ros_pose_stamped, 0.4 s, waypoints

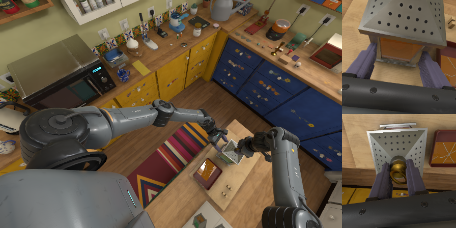R 589 -75 201, 0 0 -100, -94 -35 0, 27. L 573 -8 103, 19 -77 -61, -97 -24 0, 74. Base. Camera 195 50 957, 25 35 -90, 81 -58 0
right_pose: {position: {x: 0.5889, y: -0.0745, z: 0.2008}, orientation: {x: -0.822, y: 0.569, z: 0.002, w: 0.000}}
right_gripper: {position: 0.0270}
left_pose: {position: {x: 0.5733, y: -0.0077, z: 0.1025}, orientation: {x: 0.706, y: -0.551, z: 0.349, w: 0.275}}
left_gripper: {position: 0.0741}
base: {forward: 0.0000, left: 0.0000, turn_left: 0.000}

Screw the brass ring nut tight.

right_pose: {position: {x: 0.5889, y: -0.0744, z: 0.2008}, orientation: {x: -0.522, y: 0.853, z: 0.001, w: 0.000}}
right_gripper: {position: 0.0000}
left_pose: {position: {x: 0.5736, y: -0.0078, z: 0.1028}, orientation: {x: 0.706, y: -0.551, z: 0.349, w: 0.274}}
base: {forward: 0.0000, left: -0.0001, turn_left: 0.000}
